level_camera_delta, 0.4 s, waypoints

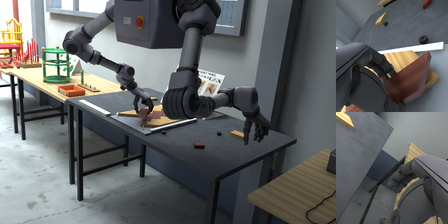R 376 468 1169, 0 100 -1, 78 0 63, 56, tips 15 11 124, 24 82 125, 5 82 125, -11 40 66, -27 38 59. L -99 536 1650, 7 100 0, -99 7 11, 44, tips 15 -17 124, 23 -76 125, 5 -76 126, -12 -42 56, -28 -40 51. Base. Camera 613, 2 30 95, 100 -7 0

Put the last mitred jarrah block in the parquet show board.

R501500499500500500499t500500500i500500500m500499500r500500500l500500500 L501500499500500500486t503480496i499510498m500511497r500500500l500501501 B490529538
